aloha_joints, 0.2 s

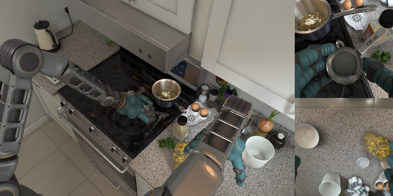R joints 7 24 9 89 -25 71 -80, 690 -302 373, 0 0 -100, 0 100 0, 202, tips 0 -119 232, 37 116 235, 0 116 235, -37 116 235. L joints -6 34 -14 117 -34 -10 97, 799 180 170, 61 -21 -77, -31 -95 0, 69, tips 0 51 231, 37 -31 235, 0 -46 234, -37 -35 234. Torso joints 224. Camera 161 -433 1359, 46 44 -77, 68 -73 -1
[-0.100, 0.596, -0.242, 2.041, -0.595, -0.179, 1.699, 0.34, 0.000, 0.051, 0.231, 0.037, -0.031, 0.235, 0.000, -0.046, 0.234, -0.037, -0.035, 0.234, 0.116, 0.412, 0.153, 1.545, -0.437, 1.231, -1.390, 1.00, 0.000, -0.119, 0.232, 0.037, 0.116, 0.235, 0.000, 0.116, 0.235, -0.037, 0.116, 0.235, 0.224]

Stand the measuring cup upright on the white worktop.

[-0.121, 0.557, -0.221, 2.121, -0.609, -0.126, 1.669, 0.27, 0.000, 0.027, 0.226, 0.037, -0.017, 0.230, 0.000, -0.032, 0.231, -0.037, -0.025, 0.231, 0.116, 0.410, 0.153, 1.548, -0.438, 1.227, -1.389, 1.00, 0.000, -0.119, 0.232, 0.037, 0.116, 0.235, 0.000, 0.116, 0.235, -0.037, 0.116, 0.235, 0.224]
